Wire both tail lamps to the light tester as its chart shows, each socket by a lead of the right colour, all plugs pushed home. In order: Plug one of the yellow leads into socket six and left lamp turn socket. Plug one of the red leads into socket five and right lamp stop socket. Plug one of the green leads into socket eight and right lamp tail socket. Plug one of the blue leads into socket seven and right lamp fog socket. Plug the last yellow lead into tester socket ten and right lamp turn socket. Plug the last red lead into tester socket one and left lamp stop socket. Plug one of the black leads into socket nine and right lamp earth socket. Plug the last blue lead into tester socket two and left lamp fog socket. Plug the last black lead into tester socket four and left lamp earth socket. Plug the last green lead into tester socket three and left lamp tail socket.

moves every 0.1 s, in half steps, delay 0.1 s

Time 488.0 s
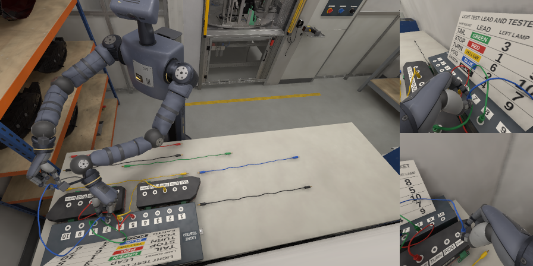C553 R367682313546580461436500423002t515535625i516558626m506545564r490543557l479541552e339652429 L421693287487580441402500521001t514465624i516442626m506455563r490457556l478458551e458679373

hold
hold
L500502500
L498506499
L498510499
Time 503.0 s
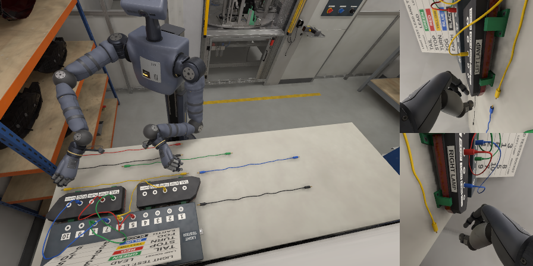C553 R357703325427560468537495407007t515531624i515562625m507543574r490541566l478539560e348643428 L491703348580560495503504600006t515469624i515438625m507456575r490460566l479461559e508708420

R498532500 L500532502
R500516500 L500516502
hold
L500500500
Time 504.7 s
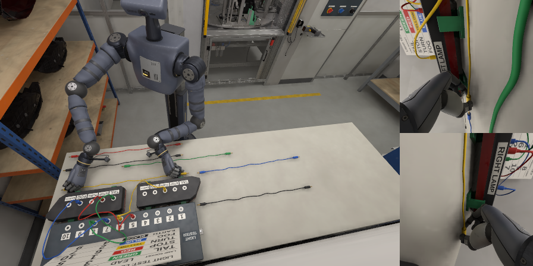C553 R356725325426559468537496407006t514532624i515562625m507543574r490541566l478539560e355656427 L491725349581559494504504600006t513468624i515438625m506457574r490460566l479461559e511710428

Rt502503500i500497500 Lt502498501i500503500
Rt501504500i500496500 Lt502496500i501504500
Ri501496500 Lt502495500i501505500
Rt502504500i501494500 Lt502494500i501506500
Rt502500500i501494500 Lt502500500i501505500
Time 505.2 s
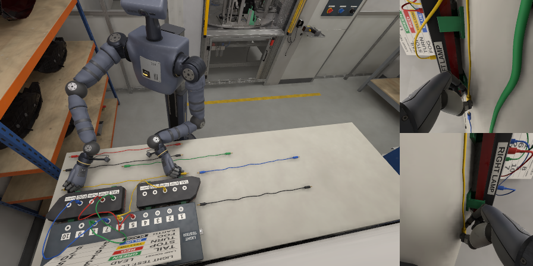C553 R356724325426559468537496407003t514534624i515561626m507543574r490541566l478539560e355656427 L491724349581559494504504600003t513466624i515439626m506457574r490460566l479461559e511710428

Rt502504499i501495498r500500499 Lt502495498i501506498r500500499
Rt502509497i502491496m500500498r500500497l501501498 Lt502490497i502511496m500500497r500500497l500500498
Rt502514496i502488495m500500497 Lt503486495i503514494l501500497
Rt502513496m500500497r500500497l501501497 Lm500500497r500500497
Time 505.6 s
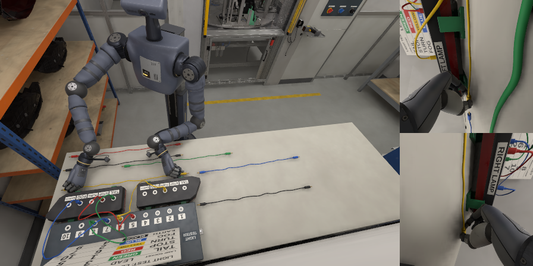C553 R356724325426559468537496407002t514535624i516559625m507544573r490541565l479539559e355656427 L491724348581559494504505600001t514465624i516441626m506457573r490460565l479461559e511710428

Ri502488496m500500497r500500497 Lt502487496i502515495m500500497r500500497l501499497
Rm500500497r500500497l500500498 Li502515495m500500497r500500497
Rm500500497r500500497l500500498 Lm500500497r500500497l500500498
Lm500500497r500500497l500500498
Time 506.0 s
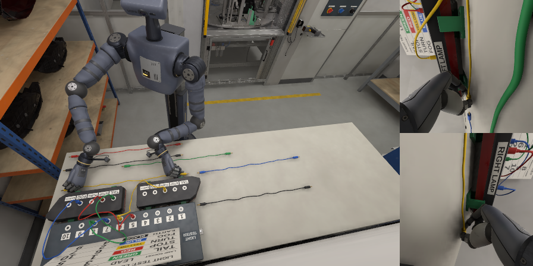C553 R356724325426559468537496407000t514536624i516559625m507544569r490541561l479540556e355656427 L491724348581559494504505600000t514464624i516441626m506457569r490460561l479460555e511710428

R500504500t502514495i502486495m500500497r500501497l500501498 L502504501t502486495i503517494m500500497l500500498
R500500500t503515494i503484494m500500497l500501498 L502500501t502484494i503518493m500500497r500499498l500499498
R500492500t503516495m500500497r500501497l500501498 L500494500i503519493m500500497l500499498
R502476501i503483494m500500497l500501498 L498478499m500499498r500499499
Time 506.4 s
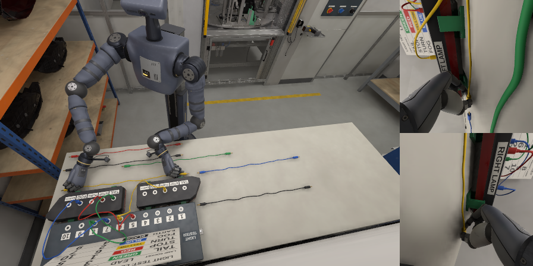C553 R356724325426559468537496407000t514536624i516559625m507544566r490541558l478541553e354656427 L491724348581559495504504600000t514464624i516441626m506456566r490460558l479460553e511710428

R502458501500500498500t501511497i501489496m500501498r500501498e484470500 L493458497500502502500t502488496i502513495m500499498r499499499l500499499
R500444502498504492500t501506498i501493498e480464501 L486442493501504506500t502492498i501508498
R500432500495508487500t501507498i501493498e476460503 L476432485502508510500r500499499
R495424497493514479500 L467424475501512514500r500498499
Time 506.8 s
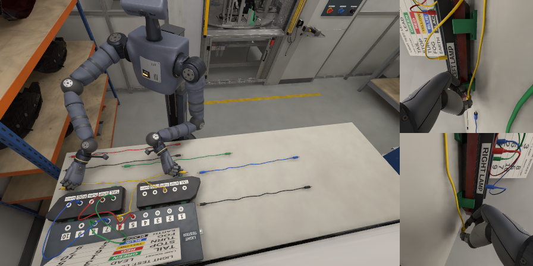C553 R357716325427560468536495407001t514536624i516558625m507545563r490542556l478542551e351651427 L489716347579561494505503600001t514465624i516442626m506455563r490459557l478458551e509709425

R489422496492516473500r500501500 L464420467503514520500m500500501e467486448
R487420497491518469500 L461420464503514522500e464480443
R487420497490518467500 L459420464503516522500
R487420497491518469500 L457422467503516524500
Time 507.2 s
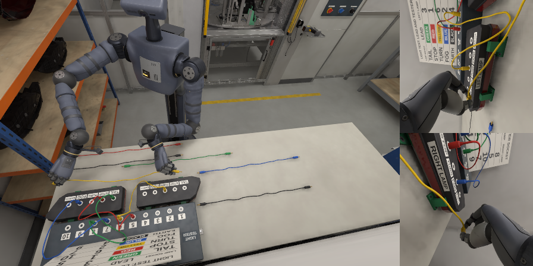C553 R355700325436572472523483404001t514535624i516558625m507545563r490543556l478542551e345643430 L481700341569571488515503599001t514465624i516442626m506455563r490457556l478458551e502707415

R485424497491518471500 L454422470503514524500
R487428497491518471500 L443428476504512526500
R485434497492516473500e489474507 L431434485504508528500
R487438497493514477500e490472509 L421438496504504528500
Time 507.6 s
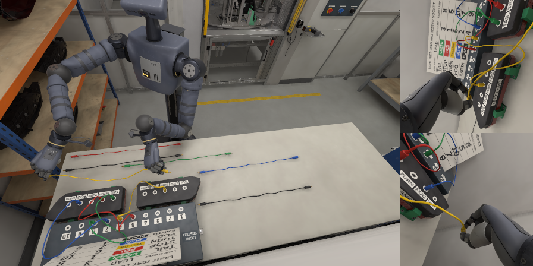C553 R353683324450583474505473404001t514535624i516558625m507545563r490543556l478542551e341637433 L469683334553583483525503597001t514465624i516442626m506455564r490457556l478458551e489700403

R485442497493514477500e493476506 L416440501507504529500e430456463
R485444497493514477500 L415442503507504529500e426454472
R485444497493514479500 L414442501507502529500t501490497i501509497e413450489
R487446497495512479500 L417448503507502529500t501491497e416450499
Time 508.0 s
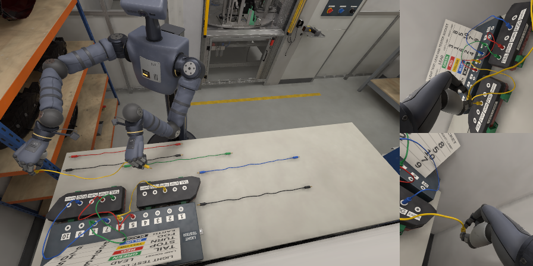C553 R350670323463589474489468406001t514535624i516558625m507545563r490543556l478542551e339632434 L450670334534593486527504596001t514465624i516442626m506455564r490457556l478458551e473690396

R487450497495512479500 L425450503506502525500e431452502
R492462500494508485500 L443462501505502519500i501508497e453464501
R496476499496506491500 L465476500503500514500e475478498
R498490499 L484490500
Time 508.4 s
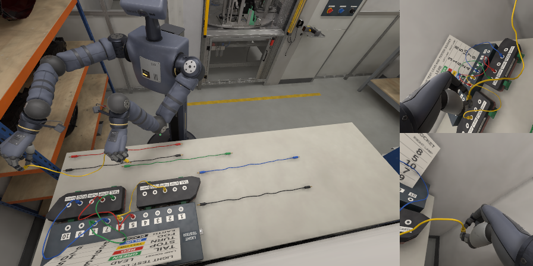C553 R348660323474593472476466409001t514535624i516558625m507545563r490543556l478542551e338628435 L433660334516598491528504596001t514465624i516442626m506455564r490457556l478458551e457680395

hold
hold
hold
hold
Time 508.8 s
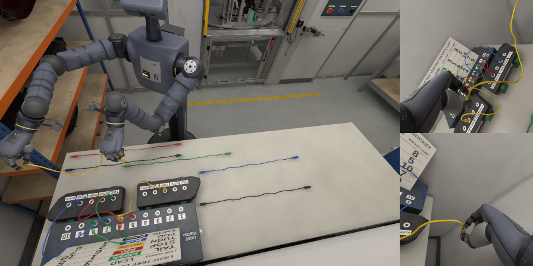C553 R348659323476593472474466410001t514535624i516558625m507545563r490543556l478542551e339628435 L431659334513599492527504596001t514465624i516442626m506455564r490457556l478458551e456679395

hold
R500500502
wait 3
B500500501
B502500510
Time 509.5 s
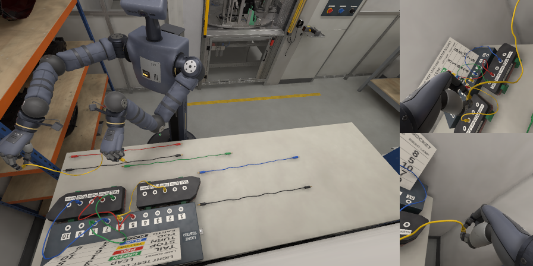C553 R347659323476593472474466410001t514535624i516558625m507545563r490543556l478542551e338628435 L431659334513599492527505596001t514465624i516442626m506455564r490457556l478458551e456679395

B506500527
L503500497 B510500544
R508502492 L507502494 B512501555
L507502494 B513501558
